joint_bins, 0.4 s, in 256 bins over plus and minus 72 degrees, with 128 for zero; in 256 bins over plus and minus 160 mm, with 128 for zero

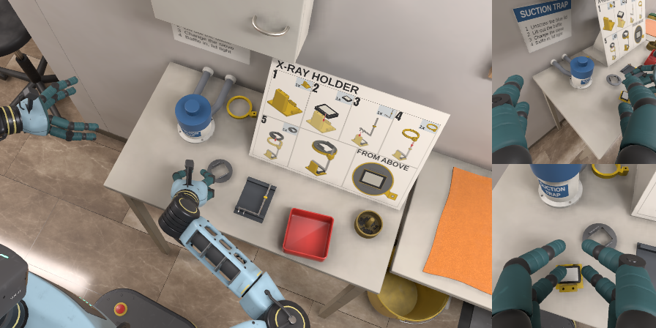R joints 55 43 -75 123 -151 71 -33, 496 -58 76, 62 25 -74, 38 -93 0, 17, tips 19 -17 131, 19 17 131, -19 17 131, -19 -17 131. L joints 45 99 -46 140 -108 21 -67, 472 207 255, 74 -52 -43, -58 -82 0, 112, tips 19 66 131, 19 -66 131, -19 -66 131, -19 66 131. Torso joints 722. Base. Camera 154 -375 1252, 34 18 -92, 46 -89 0

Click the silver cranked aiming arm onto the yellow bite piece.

138 132 137 116 162 144 116 40 128 128 128 128 128 128 128 128 128 128 128 128 128 128 128 128 128 128 128 255 128 128 128 128 128 128 128 128 128 128 128 128 128 128 128 128
